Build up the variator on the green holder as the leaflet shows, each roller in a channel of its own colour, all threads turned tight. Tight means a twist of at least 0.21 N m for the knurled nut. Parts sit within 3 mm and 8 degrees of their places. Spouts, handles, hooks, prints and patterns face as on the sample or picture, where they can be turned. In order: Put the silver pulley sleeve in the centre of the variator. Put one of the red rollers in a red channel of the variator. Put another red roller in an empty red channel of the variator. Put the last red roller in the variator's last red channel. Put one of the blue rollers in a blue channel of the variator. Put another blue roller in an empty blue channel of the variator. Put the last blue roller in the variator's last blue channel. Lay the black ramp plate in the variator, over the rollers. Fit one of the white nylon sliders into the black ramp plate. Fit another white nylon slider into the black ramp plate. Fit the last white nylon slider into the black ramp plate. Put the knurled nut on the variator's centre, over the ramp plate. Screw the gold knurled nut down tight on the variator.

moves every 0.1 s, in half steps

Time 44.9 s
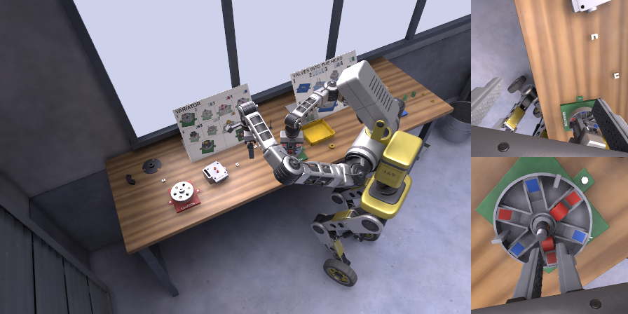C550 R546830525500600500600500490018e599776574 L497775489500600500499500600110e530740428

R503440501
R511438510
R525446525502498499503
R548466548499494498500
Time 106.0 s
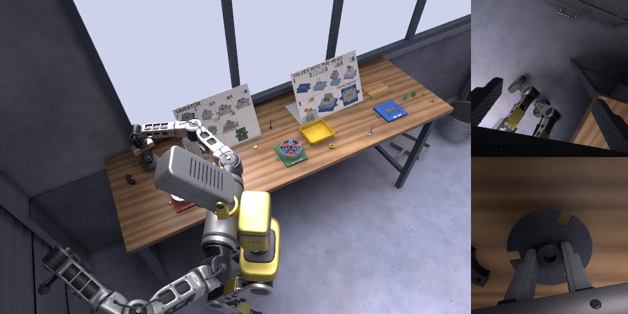C550 R359829526500600500582500557030e431778523 L355775344500600500449500586110e414740307

R504408500
R522422498
R546442495
R580468493500496500500
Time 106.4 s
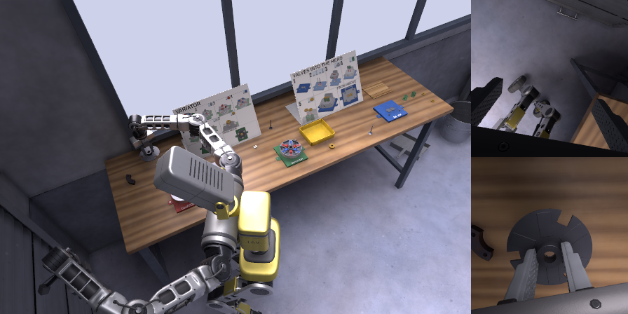C550 R366815525500600500582500557030e435772526 L354775344500600500449500586110e414740307

R606488489499492498500
R620498485499492498500
R621500483499492498500
R621500487
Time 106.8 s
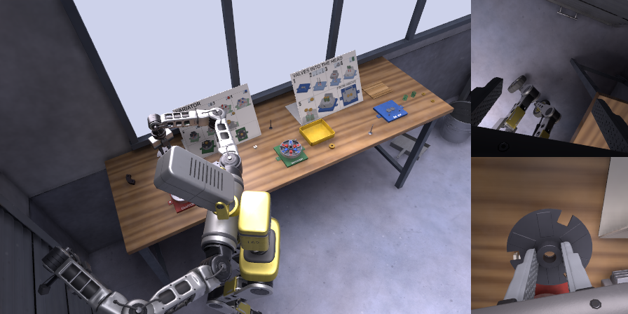C550 R388814522500600501579500562030e457773535 L355775344500600500449500586110e414740307

R620500493
R620500504
R620500513
R618498517497498499500e625504489
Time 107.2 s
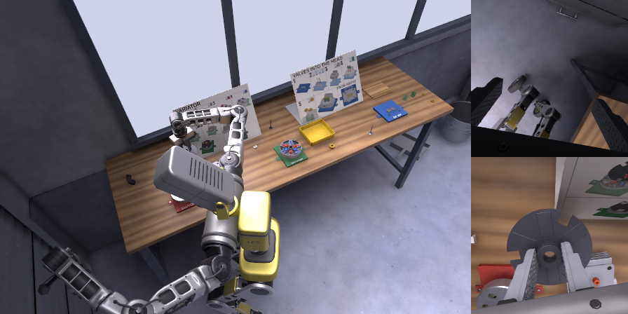C550 R417814523500600500578500562030e483773537 L355775344500600500449500586110e414740307

R612498518499496498500e619508479
R589500516500496500500e593508476
R560500510e563504480
R529500506e530504488
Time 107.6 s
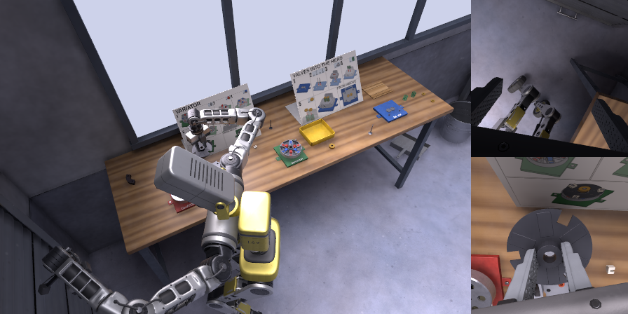C550 R434814526500600500577500564030e503775532 L355775344500600500449500586110e414740307

hold
R500498500
R500498500
hold
B500500494
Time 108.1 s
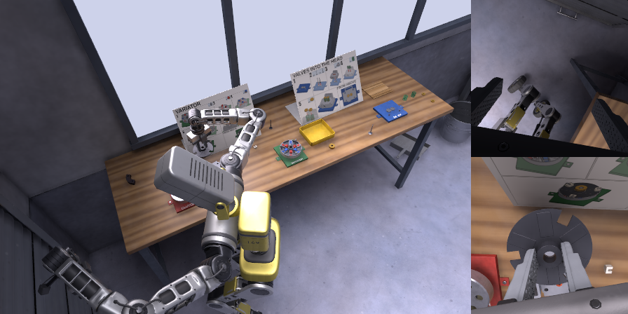C550 R434814526500600500577500564030e504775532 L355775344500600500449500586110e414740307

B501500483
B503500471
R501498502 L499500503 B504500460
B505500449
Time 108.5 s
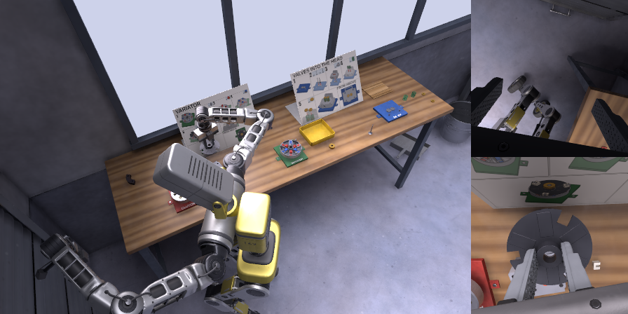C550 R445814530500600500583500556030e513775529 L348775357500600500458500591110e405740313

R503498501 B506500440
B506499433
L498500501 B507499428
B507499424
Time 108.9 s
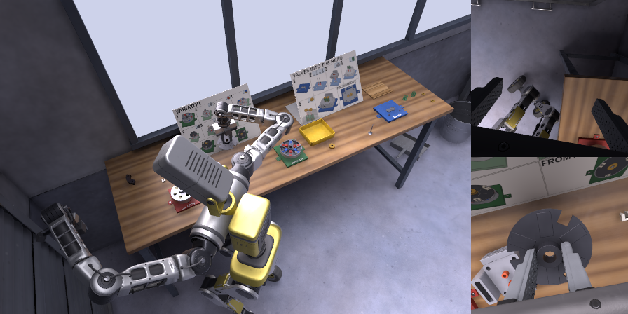C550 R465814535500600500591500541030e534775521 L339775382500600500475500597110e386740331

B507500422
B507500423
B507500425
B507499429
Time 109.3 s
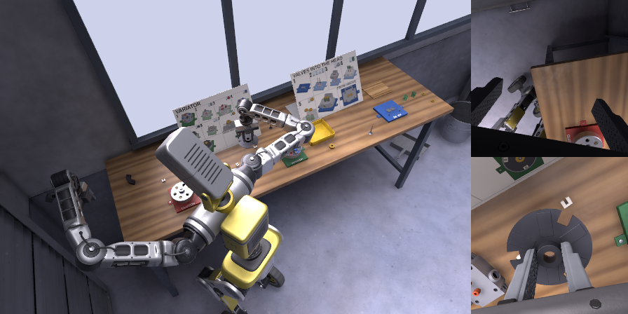C550 R495814535500600500599500516030e556775506 L334775420500600500501500600110e368740356

B507499434
B506500442
B505500451
B503500462
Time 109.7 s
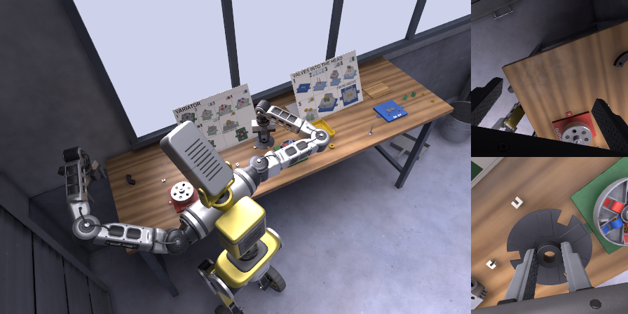C550 R512814532500600500600500501030e570775492 L336775443500600500516500599110e358740377

L501500497 B502500473
R498498501 B501500485
R496498500 L498500497
hold
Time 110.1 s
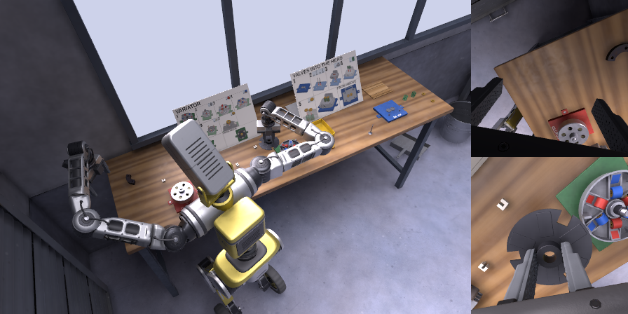C550 R518814531500600500600500495030e574775487 L337775450500600500521500598110e356740384

L499500498
hold
hold
R514500501
